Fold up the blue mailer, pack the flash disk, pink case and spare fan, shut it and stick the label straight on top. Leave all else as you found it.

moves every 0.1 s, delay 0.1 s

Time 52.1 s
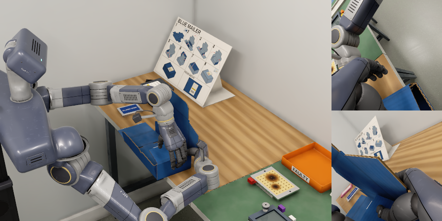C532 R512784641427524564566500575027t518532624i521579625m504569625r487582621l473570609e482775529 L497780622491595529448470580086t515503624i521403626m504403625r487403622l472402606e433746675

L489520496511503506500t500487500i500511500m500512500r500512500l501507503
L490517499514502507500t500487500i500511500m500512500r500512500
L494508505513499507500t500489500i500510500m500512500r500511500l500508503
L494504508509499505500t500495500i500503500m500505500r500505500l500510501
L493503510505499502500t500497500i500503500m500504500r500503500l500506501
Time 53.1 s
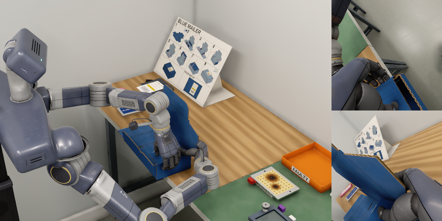C532 R512784641427524564566500575029t515530624i521579625m504569625r487582622l473570609e482775529 L491788626488592538452461578042t515479624i521422625m504422625r487419622l472417609e432748676

L498504503488502493500t499510501m500497500
Rt500494500m500504500 Lt500507501m500499500
hold
L499500500500500500500
Rm500499500
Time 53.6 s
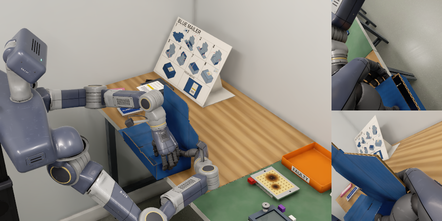C532 R512784641427524564566500575047t515516624i521578625m504578625r487578622l473580609e482775529 L491789626496596526451475584054t515489625i521420625m504420625r488419622l472417609e426754683

hold
Lt501500500
hold
Ri500500501 Lt501499500
L498502502494501497500
L497506504485502492500t500498500
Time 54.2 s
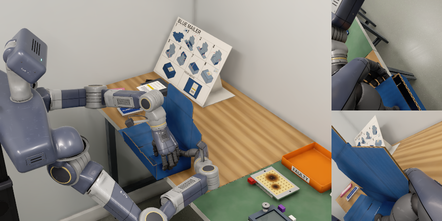C532 R512784641427524564566500575047t515516624i521578626m504578625r487578622l473580609e482775529 L491789626497597524451478585054t515489624i521420625m504420625r488419622l472417609e425756684

Ri500499500 L497508506482501490500
L497508506484501491500
L498506503489501494500t500499500
hold
hold
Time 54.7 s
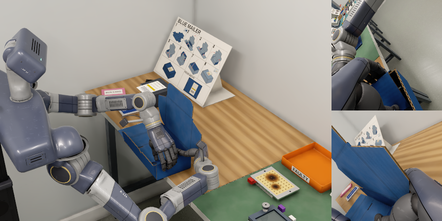C532 R512784641427524564566500575047t515516624i521578626m504578625r487578622l473580609e482775529 L491792627509600501452503587052t515486624i521420625m504420625r488419622l472417609e414768688

hold
Rt500499500m500501500l500501500 L501502499i500502500m500502500r500502500
Ri500500499 L503502498i500505500m500505500r500505500l500504500
L503504498496500497500r500505500
R499499499 L501505499492500495500t499500500i500505500m500505500r500505500l500504500
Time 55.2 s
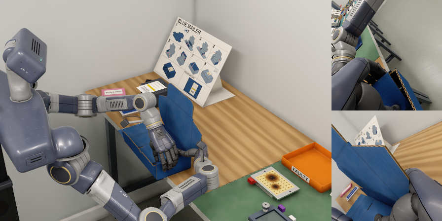C532 R512784641427524564566500575048t515515624i521579625m504579625r487578622l473581609e482775529 L492793626511599499452506587049t516487624i521424626m504424625r488423622l472420609e414769688

R500495497497503497500 L500506500490501495500i500505500m500505500r500505500l500504500
R501491493495507493500 L500507499490501495500i500505500m500505500r500505500l500504500
R503494490495506494500 L500509499492500495500i500506500m500505500r500506500l500504500
R505499490497503497500 L501510498494500496500t499499500i500501500m501500500r500506500l500505500
R504501494498501498500 L503512498t500491500i500503499m500500499r500501500l500506500e495507498
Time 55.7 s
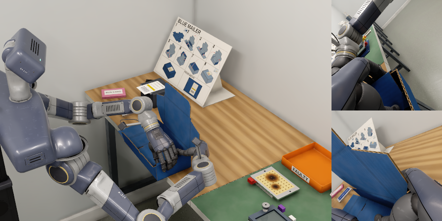C532 R513782637434534567571500570048t515515624i521578625m504579625r487578622l473581609e482771523 L492794625519597485454523586044t516488624i521430626m504429625r487430622l472426609e408777687

R503501499 L504513498t500491500m500500499r500502499
R502501501500499500500 L505513497500499501500r500502499l500501500
R502500500 L506514495501499502500
R503500500500499501500 L507514494502499502500r500501500
R503500500500498500500 L506512495502499501500
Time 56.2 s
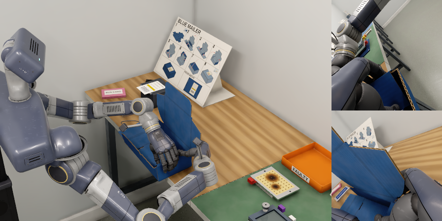C532 R515783637433535566570500571048t515515624i521578625m504579625r487578622l473581609e483771524 L494795624517598489452518586041t516486623i521430625m504429624r487430622l472428610e410774687

R502500500 L505511496501498501500
R502500500500499500500 L504510496500499501500
L504510496
hold
hold
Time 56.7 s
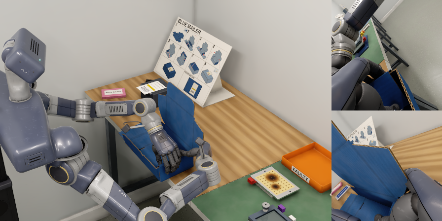C532 R515783637432535565569500572048t515515624i521578625m504579625r487578622l473581609e483771525 L495796624515598492450515585041t516486623i521431625m504429624r487430622l472429610e413773686

hold
hold
hold
R501500499
R501500498
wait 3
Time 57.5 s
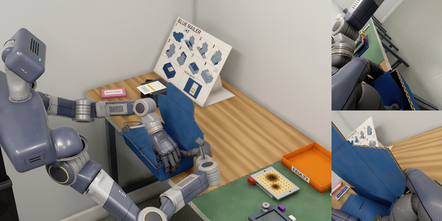C532 R515783637432535565569500572048t515515624i521578625m504579625r487578622l473581609e483771524 L495796624516598492450515585041t516486623i521431625m504429624r487430622l472429610e413773686

R503500496 L500506499501500501500t500497500
R505500493 L500502500503500502500t500501500i500501500r500501500
R504500494500501500500 L499499501504500503500t500502500i500499500m500498500r500499500l500498500
L498495502504500503500t500503500i500497500m500497500r500497500l500497500
L497492503504499502500t500504500i500496500m500495500r500496500l500495500
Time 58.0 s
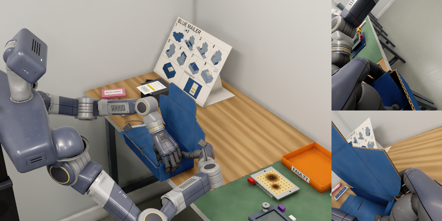C532 R518783635433535566570500572048t515515624i521578625m504579625r487578622l473581609e483771523 L495795624510599499450507586045t516487623i521428625m504427624r487428622l472427610e416769686

L497490504504499502500i500497500r500497500
Ri500500501 Lt500503500r500498500
hold
Ri500499501 L499499500t499501500r500500499
Lt499500500
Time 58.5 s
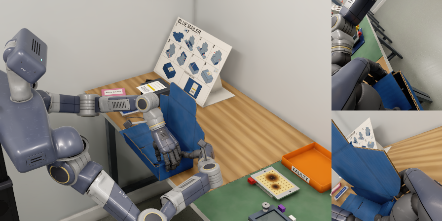C532 R517783635433535566570500572049t515515624i521579626m504579625r487578622l473581609e483771523 L494792625508600502449502586053t517492623i521425625m504424624r487425622l472423610e417766686

Ri500498500
Lt499499500
R497499501
R496499501i501498499
Lt499499500
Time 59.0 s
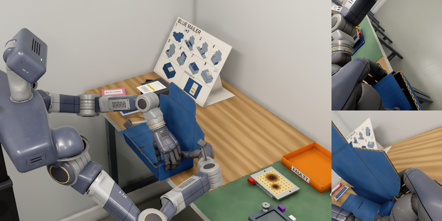C532 R517783635433535566570500572048t515515624i521578626m504579625r487578622l473581609e483771523 L494792625509600502449502586053t516492623i521425625m504424624r487425621l472423610e417766686

Lt499498500
hold
hold
R497505500t500502500i499499500r500496500l500495500
R496510500t500507500i499497500m500499500r500495500l500494500e498504501 Lt499498500
R496513500500501500500t500512499i499494500m500497500e497505500
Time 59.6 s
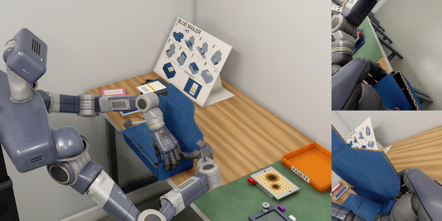C532 R516785635433534566570500572046t517517624i521578625m504578625r487575622l473577609e482772523 L494792625509600502449502586052t516491623i521425625m504424624r487425621l472423610e417766686

R496513500t499512498i500493499e496506500
R497510500t496507499i500496500
R498507501i500496500m500497500r500496500l500497500 Lt500498500
Rt492501500i500498500m500498500
Rt491501500l500497500
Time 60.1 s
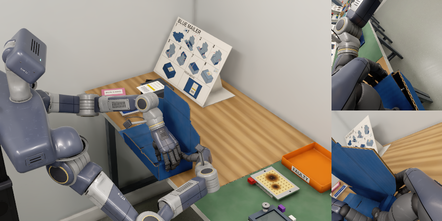C532 R515787635433534566570500571036t525523624i521574625m504574625r487571622l473574609e481773523 L494792625509600502449502586052t515491623i521425625m504424624r487425621l472423610e417766686

Rt490499500i500499500r500499500 L498498500t501497500
L496486500500501500500
Rt490499501 L493473499
L487474492500501500500t500499500i500498500m500497500r500498501l500497500e504487504
Rt490499501l500499500 L482482483t500498501i500495500r500494500l500494500
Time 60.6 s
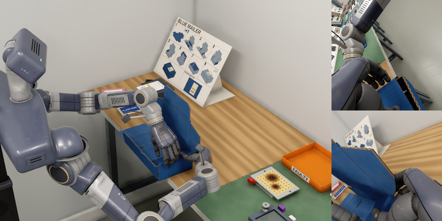C532 R516787635433534566570500571036t525522624i521574625m504574625r487570622l473572609e481773523 L491784624509600502450502586050t516489623i521425625m504423624r487424621l472423610e418763687

Rt490499500 L479492478t499498501m500497501r500495500
L480501476
L487509481
L494514487
L499516493
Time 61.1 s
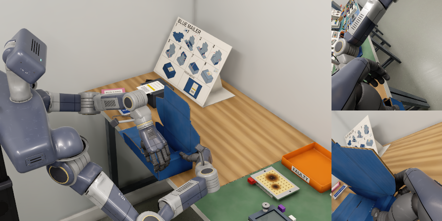C532 R516787635433534566570500571036t525522624i521574625m504574625r487570622l473571609e481773523 L484785613508600502450502587052t515487624i521420625m504420625r487419621l472418610e419765686

L502514498
L505508502
L507503504
L507500505
L506499505e502495501
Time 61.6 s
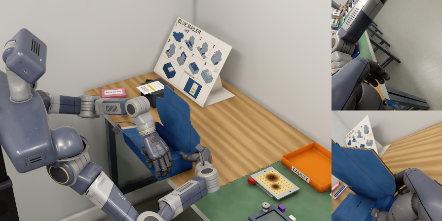C532 R516787635433534566570500571036t525522624i521574625m504574625r487570622l473571609e481773523 L487789613508600502450502586052t516487624i521420625m504420625r487419621l472418610e419767684

L504499504
hold
Lt497500500
hold
L500500501t496500500
L503500503
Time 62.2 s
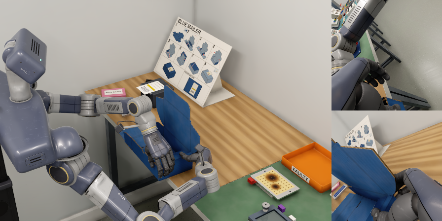C532 R516787635433534566571500571036t525522624i521574625m504574625r487570622l473571609e481773523 L488789614508600502450502586052t517487625i521420625m504420625r487419621l472418610e419765685

L505500505t496500500
L503500504t496500499
L500499502t495501499
L493496499
L487490499
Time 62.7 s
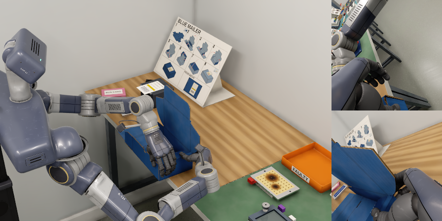C532 R516787635433534566571500571036t525522624i521574625m504574625r487570622l473571609e481773523 L489789615508600502450502586051t516486624i521420625m504420625r487419621l472418610e419765685

L491484505t496501500
L500480513
L509486520
L514496523t501500500
L513505519t503500500
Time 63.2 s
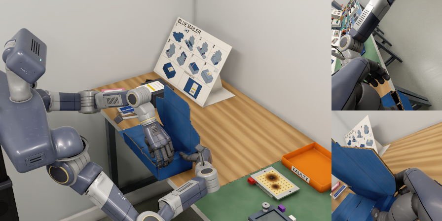C532 R516787635433534566571500571036t525522624i521574625m504574625r487570622l473571609e481773523 L488782619509600502450502586052t512487624i521420625m504420625r487419621l472418610e419763687

L509511513
L504515507e496504502
L501516504
L499515502
L498513501
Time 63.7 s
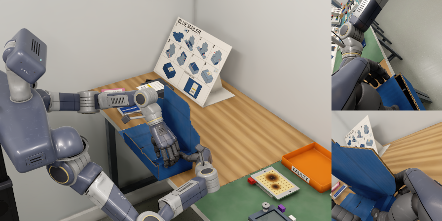C532 R516787635433534566571500571037t525522624i521574625m504574625r487570622l473571609e481773523 L493789626508600502450502587052t514487624i521420625m504420625r487419621l472418610e417765688

L499507501
hold
Lt501500501
hold
L499501500i500504500m500504500r500504500l500503500
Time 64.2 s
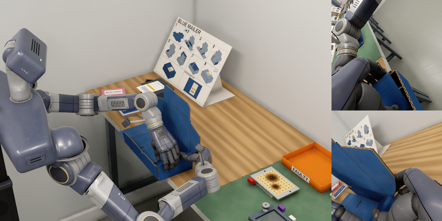C532 R516787635433534566571500571037t525522624i521574625m504574625r487570622l473571609e481773523 L493792626508600502450502586051t515487624i521420625m504420625r487419621l472418610e416766687

L500502499499500499500i500505500m500505500r500505500l500504500
L501504498498500498500m500505500r500505500
L501505499495500497500t500492499i500502500m500501500r500505500l500505500
L500506500492501496500t500490499i500501500m500499500
L500506500491501495500i500502500m500501500r500504500l500505500
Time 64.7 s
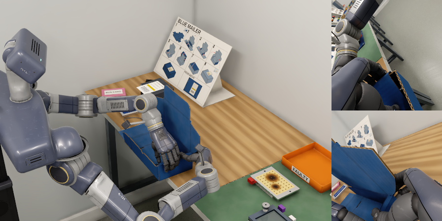C532 R516787635433534566571500571036t525522624i521574625m504574625r487570622l473571609e481773523 L493793625511599499450507586046t515486625i521425625m504425625r487425621l473422610e415769687

L500506499491501494500t500493499i500503499m500502499r500501500
L500507498492501495500
L501509498494500497500i500501500r500501500l500500499
L501510497
L502511496
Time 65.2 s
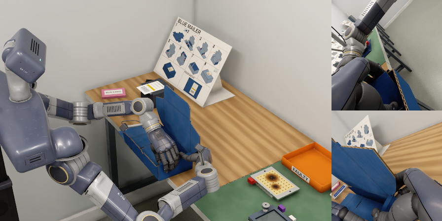C532 R515787635433534566571500571037t524522624i521574625m504574625r487570622l473571609e481773523 L494795625519597485452523585040t515481624i521427624m504426625r487427622l472426609e409777686

L503511495501501501500l500501500
L503511494502500502500l500502501
L503511493502500502500r500501500
L503510494502500502500l500501500
L503510494501500502500
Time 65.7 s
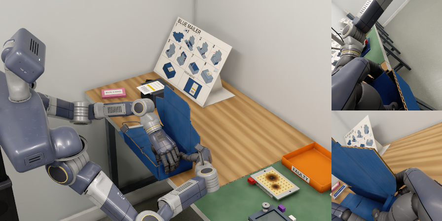C532 R515787635433534566571500571037t524522624i521574625m504574625r487571622l473571609e481773523 L494796624517598489451518585041t515483623i521428625m504426625r487428622l472427609e411774686

L502509495500501500500r500501500
hold
Ll500501500
R501500499500500500500 L501500500500500500500r500501500
hold
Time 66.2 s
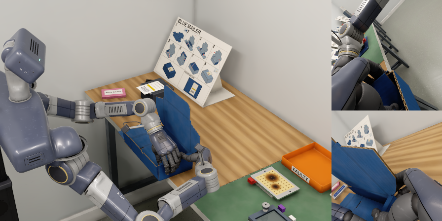C532 R515787635433534566571500571037t524522624i521574625m504574625r487571622l473571609e481773523 L495796624516598491451516586042t515484623i521428625m504426625r487430622l472428609e412773686

R500502500 L501502498
R498502500
hold
R498503500t493499500 L499503499
R499507500 L500507497499500500500
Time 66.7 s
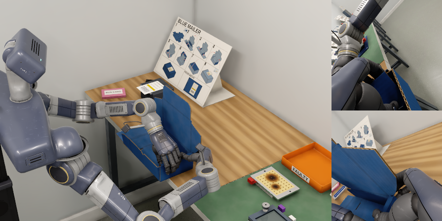C532 R516787635433534566571501571037t522522624i521574625m504574625r487571622l473571609e481773523 L495795624516598491451515586039t516480624i521428625m504426625r487430622l473428609e412774686

R498509501500500498500 L501510495
R498509501 L501509496
hold
R499507501
hold
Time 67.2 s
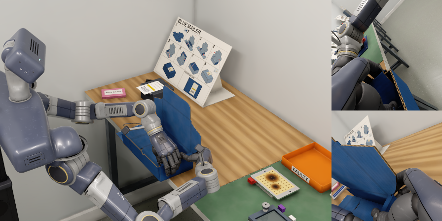C532 R516788635434534566571500571037t525522624i521574625m504574625r487571622l473571609e481773523 L495797623516598491451516586038t514480623i521428625m504426625r487430622l473428609e412774685

hold
R500500500500500500500 L500500500500500500500
hold
R500502500
hold
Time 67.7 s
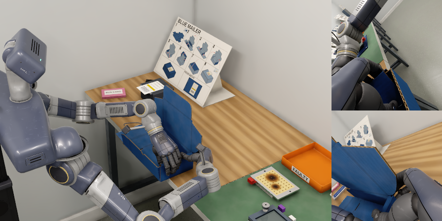C532 R516787635433534566571501571038t523521624i521574625m504574625r487570622l473571609e481773523 L495796623516598492451515586037t516479623i521428625m504426625r487430622l473428609e412774685

hold
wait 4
R499506500 L500505497
R498508500 L501508496499501500500
R498508500 L501507497
hold
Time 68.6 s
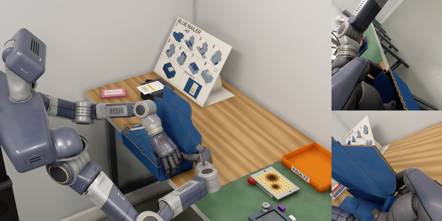C532 R516787635433534567571500571037t525521624i521574625m504574625r487570622l473571609e481774523 L495797623516598491451516586037t515479623i521428625m504426625r487430622l473428609e412774685

R499507500
hold
hold
hold
R499506500500500498500
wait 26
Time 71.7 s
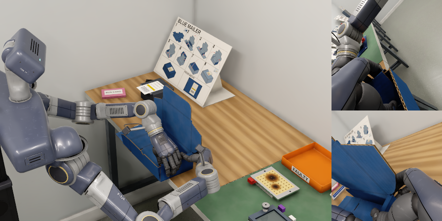C532 R516788635434534567571500571037t526521624i521574625m504574625r487570622l473571609e481774523 L495797623516598491451515586037t515479623i521428625m504426625r487430622l473428609e413774685

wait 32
L500505498
hold
hold
hold
hold
hold
hold
hold
hold
hold
hold
hold
hold
hold
hold
hold
hold
hold
hold
hold
hold
hold
hold
hold
L500506498
hold
hold
hold
L500506498
L501506498
L501506497
L501507496
L502507496
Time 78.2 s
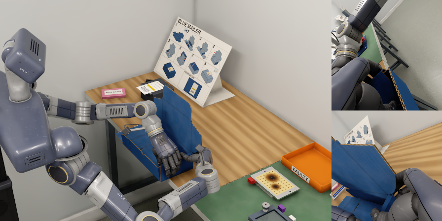C532 R516788635434534567571500571037t526521624i521574625m504574625r487570622l473571609e481774523 L495798622516598491451515586038t515480623i521428625m504426625r487430622l473428609e412775685

L502507496
hold
L501507496
L502507496
L502506496
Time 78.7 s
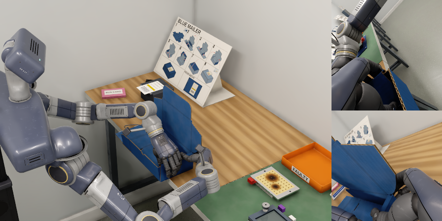C532 R516788635434534567571500571037t526521624i521574625m504574625r487570622l473571609e481774523 L496798622516598492451515586040t515482623i521428625m504426625r487430622l473428609e413774684

hold
L501505496
hold
hold
hold
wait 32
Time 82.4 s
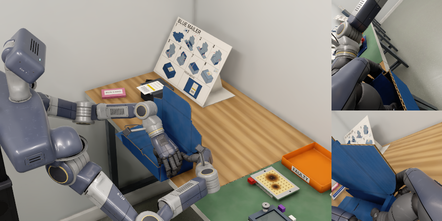C532 R516788635434534567571500571037t526521624i521574625m504574625r487570622l473571609e481774523 L496797621516598492451515586041t515483624i521428625m504426625r487430622l473428609e413774684

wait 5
L499497502501497502500r500499500l500499500
L497487505503494503500t500497500i500497500m500497500r500495500l500495500
L496475505505495503500t500503501i500494501m500495501r500491500l500492500
L494467503506498504500t500506501i500493501m500494501r500491500l500493500
L490470495505499503500i500495500l500494500e513475503
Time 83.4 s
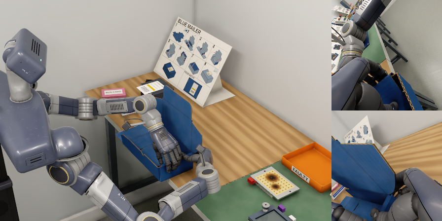C532 R516788635434534567571500571037t527521624i521574625m504574625r487570622l473571609e481774523 L495790623512599499446507584045t515483624i521423626m504422625r487423622l473422609e415770685

L485478485503500502500
L482489477
L481498473
L487508478
L494515486500500500500
